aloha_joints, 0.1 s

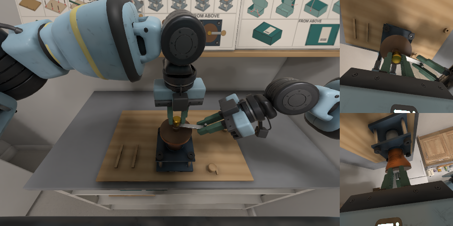R joints 114 61 -88 128 112 -45 -26, 401 -97 1056, 7 77 -64, -100 9 0, 18. L joints 129 11 -87 99 106 -94 -88, 409 -20 1086, 1 0 -100, 5 -100 1, 25. Torso joints 438. Base. Head 0 46. Camera 176 0 1351, 70 0 -72, 0 -100 0
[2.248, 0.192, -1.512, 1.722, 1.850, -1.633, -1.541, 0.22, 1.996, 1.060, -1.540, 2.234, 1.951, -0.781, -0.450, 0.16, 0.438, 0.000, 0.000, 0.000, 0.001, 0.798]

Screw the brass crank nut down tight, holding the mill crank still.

[2.232, 0.194, -1.523, 1.728, 1.841, -1.623, -1.554, 0.00, 1.997, 1.058, -1.538, 2.229, 1.954, -0.784, -0.452, 0.16, 0.437, 0.000, 0.000, 0.000, 0.001, 0.796]
